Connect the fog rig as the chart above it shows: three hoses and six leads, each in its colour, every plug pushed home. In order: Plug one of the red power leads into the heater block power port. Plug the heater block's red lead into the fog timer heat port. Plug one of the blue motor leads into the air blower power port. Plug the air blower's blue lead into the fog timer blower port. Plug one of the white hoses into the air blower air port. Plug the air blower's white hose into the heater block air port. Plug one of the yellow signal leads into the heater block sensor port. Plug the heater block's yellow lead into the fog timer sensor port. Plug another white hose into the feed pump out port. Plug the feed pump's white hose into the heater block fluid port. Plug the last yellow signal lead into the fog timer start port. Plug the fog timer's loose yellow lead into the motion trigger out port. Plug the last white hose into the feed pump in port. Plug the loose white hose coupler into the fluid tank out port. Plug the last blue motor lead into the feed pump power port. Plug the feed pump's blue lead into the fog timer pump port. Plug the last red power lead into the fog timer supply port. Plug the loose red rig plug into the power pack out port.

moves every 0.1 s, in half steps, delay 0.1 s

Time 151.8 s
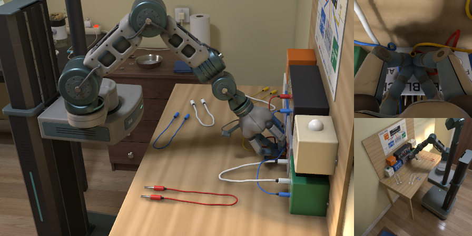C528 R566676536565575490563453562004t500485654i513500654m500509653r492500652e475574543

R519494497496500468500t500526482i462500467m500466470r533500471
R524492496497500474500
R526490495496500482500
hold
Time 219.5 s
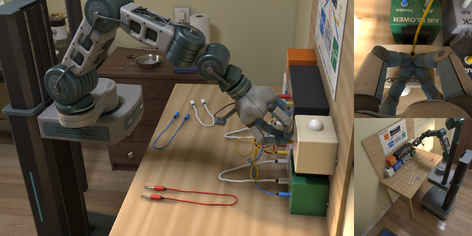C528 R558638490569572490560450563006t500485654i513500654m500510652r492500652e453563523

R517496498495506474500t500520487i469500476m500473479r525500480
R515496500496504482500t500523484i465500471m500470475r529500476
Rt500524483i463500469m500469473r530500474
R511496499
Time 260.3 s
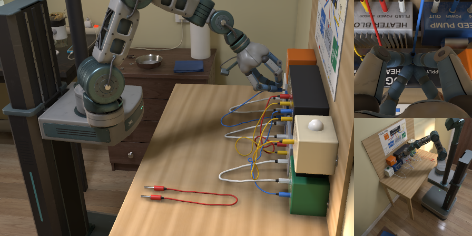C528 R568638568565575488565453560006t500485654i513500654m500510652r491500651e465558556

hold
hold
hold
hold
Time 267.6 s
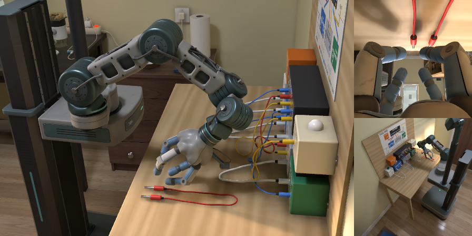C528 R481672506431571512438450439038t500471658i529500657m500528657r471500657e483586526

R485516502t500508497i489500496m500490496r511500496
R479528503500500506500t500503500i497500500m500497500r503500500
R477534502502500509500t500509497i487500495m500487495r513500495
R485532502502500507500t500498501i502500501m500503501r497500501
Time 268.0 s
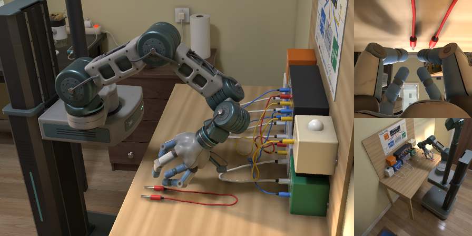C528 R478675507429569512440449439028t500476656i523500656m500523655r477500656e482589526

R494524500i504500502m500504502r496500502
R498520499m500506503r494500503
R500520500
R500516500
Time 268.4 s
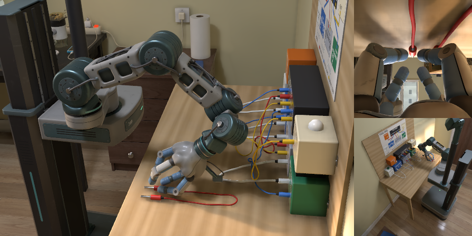C528 R476681507427567513441447438031t500475657i524500657m500525657r475500657e482594525

R500512500t500505500i495500500m500495500r505500500
R500512500t500510501i491500501m500489500r511500500
R499512498t500502500i495500498m500492497r508500497
R496512499t500511492i479500486m500477485r523500485
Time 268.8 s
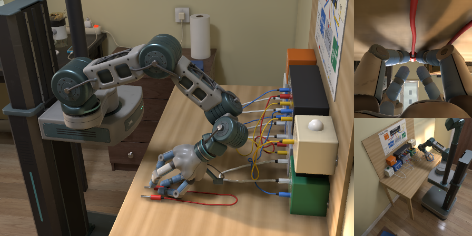C528 R477683507427567513441448439021t500481657i519500656m500521657r479500658e482596525

R496514499t500522483i464500471m500466472r535500471
Rt500525482i461500468m500468472r533500472
R499510498t500524484i463500470m500472477r528500476
Rt500523485m500473478r527500477
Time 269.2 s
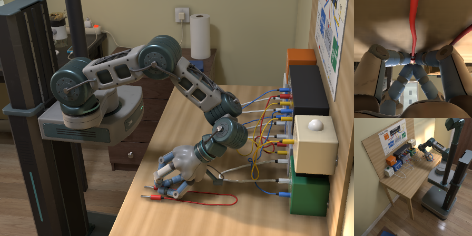C528 R477684507427567513441448439007t500483653i516500654m500508650r492500650e482596525

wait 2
R499498498
R499488498
R500480500
R503470505500498500500t500519488i468500477m500478483r522500483
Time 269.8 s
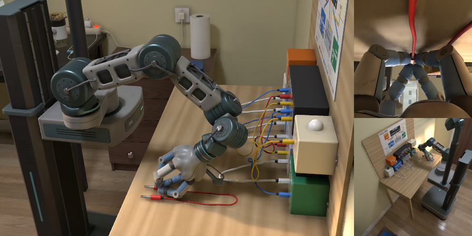C528 R476683507427567513441448438007t500483653i516500654m500508650r492500650e482595525

R508454517500488500500t500514492i475500484m500485490r515500489
R513436528499478502500t500509496i483500490m500492495r508500495
R524426544499462502500
R530424551499450502500t500513493i478500486m500487491r513500491
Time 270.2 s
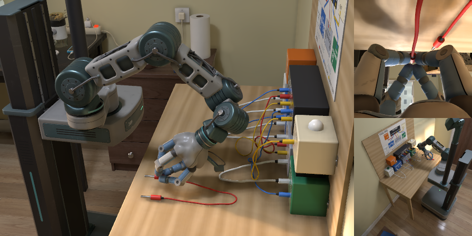C528 R478673510426567507446448434009t500481654i517500654m500509650r491500650e483586530

R531430556499444502500t500517491i474500483m500483488r518500488
R531438554499442502500t500520488i470500479m500479484r522500484
R532446552499442502500t500522486i467500475m500476481r525500481
R532452552499442502500t500525483i464500470m500472477r528500476
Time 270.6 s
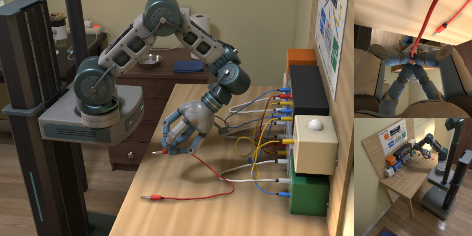C528 R484658520429567478475448419009t500481654i516500654m500509650r491500650e484572547

R532458552499442502500t500525484i464500471r528500477
R534460551499444502500t500524484
R534464551499444502500r527500477
R533468548499444502500t500521487i468500476m500476482r524500481
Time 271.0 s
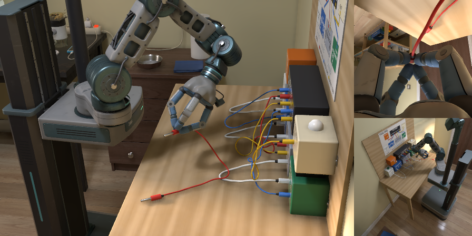C528 R492649530445567451511448415008t500482654i515500653m500509650r492500650e480564561

R533470546499444502500m500477482
R535472547500444500500t500516491i475500483m500483488r517500488
R537474547500444500500t500511495i482500489m500490494r510500494e472474526
R535476547498444499500t500508497i486500493m500494497r506500497
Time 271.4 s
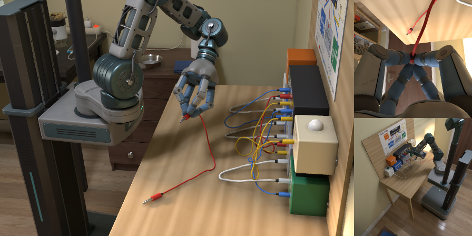C528 R500642540469567433545448427008t500482654i515500654m500509650r492500650e474559569

R538480545498444499500t500509496i486500492
R538482543500444500500r507500495
R540484544500444500500t500511494i483500490m500491494r510500493
R542486544500444500500
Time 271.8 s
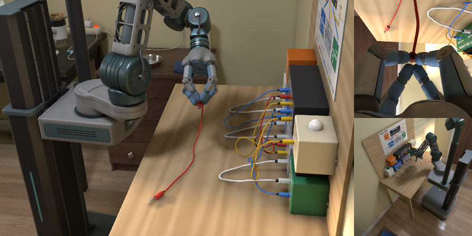C528 R509637549499567426570447452011t500480655i516500654m500510651r490500651e468555572

R544488543500444500500
R545490541500442500500r509500494
R547492542500442500500t500514493i479500487m500486491r514500491
R549494542500444500500t500517491i474500483m500482488r518500488
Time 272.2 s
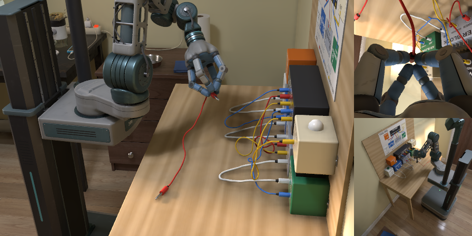C528 R519635558530567432584448485010t500481655i516500654m500510651r491500651e463553570

R553498541500444500500t500520488i471500479m500479484r522500484
R558500540502442501500t500523486i468500475m500475481r525500480
R562502539502442501500t500525484i465500471m500472477r528500477
R566504538502444499500t500525484r528500476
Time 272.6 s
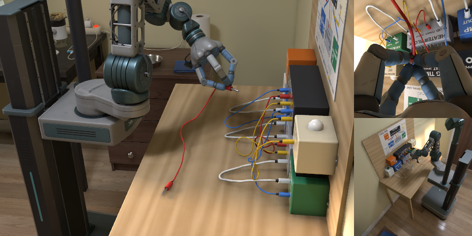C528 R531634568555567450583448521009t500481654i514500653m500509650r492500650e460552564

R576510541501444498500
R583512539502444499500
R587514531502456501500
R581512522502468501500
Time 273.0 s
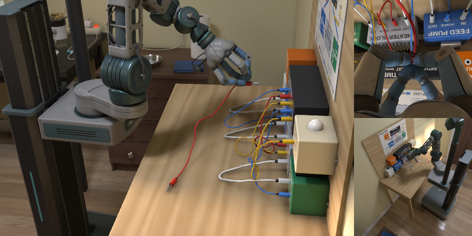C528 R548636577570567476568448552006t500484653i514500653m500509650r492500650e460552560

R567510512
R547506502502494499500
R529502499
R516500496
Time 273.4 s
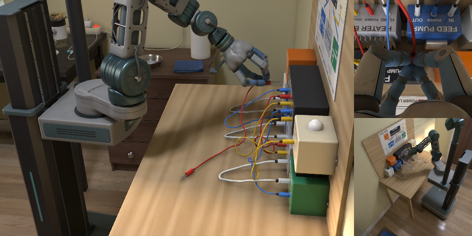C528 R562638581573567486560448561006t500484653i514500653m500509650r492500650e466553563

R507500496t500518489i471500479m500478483r522500483
Rt500513493i478500485m500485489r515500489
Rt500508497i486500491m500492495r508500495
Rt500506497i488500493m500494496r506500496
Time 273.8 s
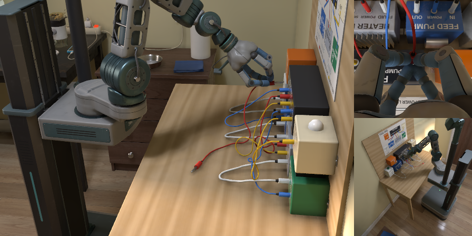C528 R564638581573567487559448561006t500483653i514500653m500509650r492500650e467553563

R500500500
hold
hold
hold
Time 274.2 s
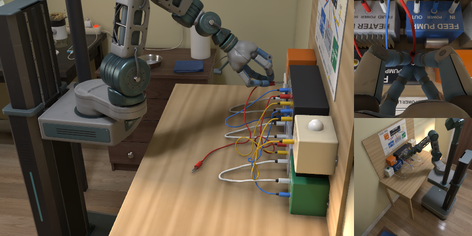C528 R564638581573567487559448561008t500483653i514500653m500510651r490500651e467553563

hold
R510500501503488519500
R518500501507476537500
R517498498505480528500t500508496i486500491m500491494r510500494
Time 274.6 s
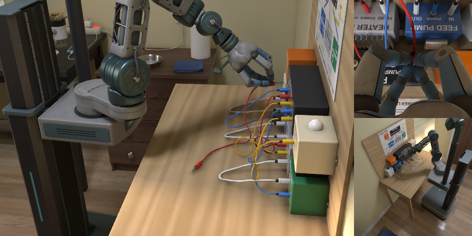C528 R565639581570571489560450562008t500483653i514500653m500510651r490500651e467553562

R511498499t500511494i481500488m500486491r514500491
R515498500t500511495i482500489m500487492r513500492
R522498496t500507497i488500493m500493496r507500496
R522498494
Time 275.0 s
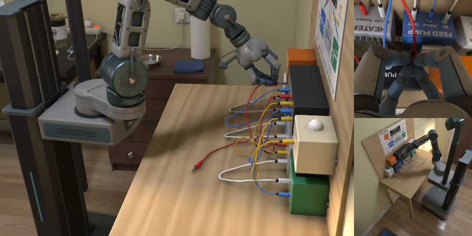C528 R568639581561579496560456567008t500483653i514500653m500510650r491500651e469554560

R518496494
R516496494
R520498493501502498500t500510495i483500489m500488493r512500492
R520500495501506488500t500513493i479500486m500484490r516500489
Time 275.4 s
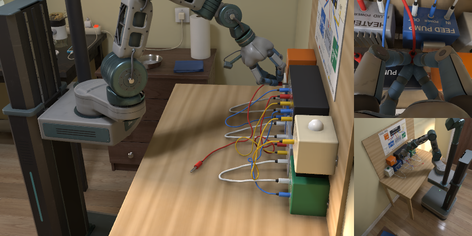C528 R571638580560580497561457567008t500483653i514500653m500510651r490500651e472554561

R516500496499508479500t500516491i474500482m500480486r520500486
R514498495497512472500t500519489i471500478m500477482r523500482
R520498493496514470500t500521486i467500473m500474478r526500478
R525496492496512470500t500523485i465500471m500472476r528500476
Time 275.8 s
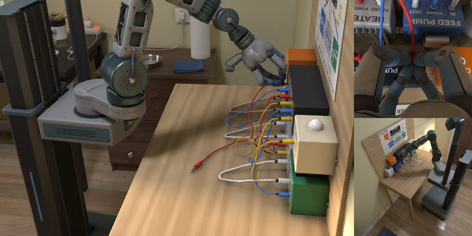C528 R573638579569572493559450564007t500483653i514500653m500509650r492500650e472554562

R527496493496508476500m500473477e514514516
R519494493498506485500r527500477
hold
hold
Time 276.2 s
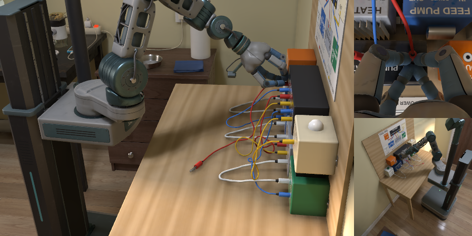C528 R575638579577562487555444562006t500483653i514500653m500509650r492500650e473556565

R507496496t500522486i465500472m500473478
R501498498t500516491i474500482m500481487r518500487
R496498499t500503499i493500496m500499500r500500501
R492498498t500493504i508500503m500514507r485500507
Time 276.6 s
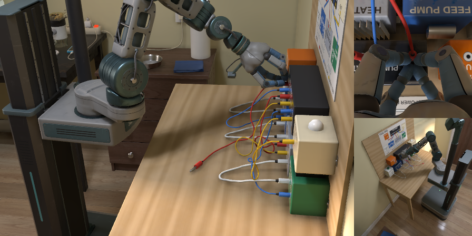C528 R575638579578561487555443561006t500483653i515500654m500509650r492500650e473556565

R490498499t500491505i511500504m500515507r484500507
R485498500t500486504i516500504m500517505r483500505
R483492502i515500503m500515504r484500504
R480484505t500497500i507500501m500513502r487500502
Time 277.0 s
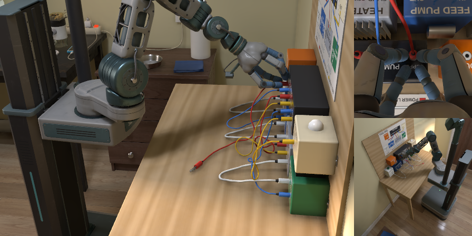C528 R573637579579560487554443561028t500474658i524500657m500521656r479500656e472555565

R476482504i500500499m500506501r493500501
R470486502500502500500m500499500r501500500
R451490497500514500500i497500500
R430492492499526502500i498500500
